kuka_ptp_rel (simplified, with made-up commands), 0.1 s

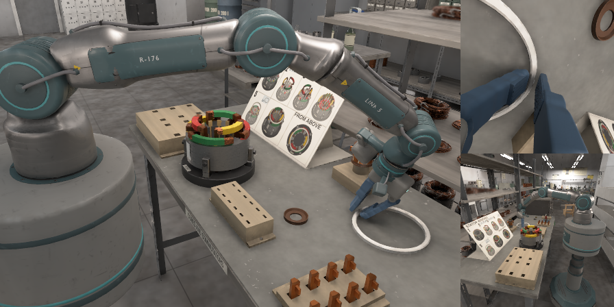R joints 44 76 49 17 70 -50, 561 -420 22, 1 37 -93, 3 93 37, 15. Torso joints 256. Base. Camera -212 -700 567, 65 60 -46, 68 -74 0

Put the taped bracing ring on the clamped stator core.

PTP_REL {A1 -0.01, A2 0.34, A3 -0.23, A4 0.02, A5 -0.11, A6 -0.03}
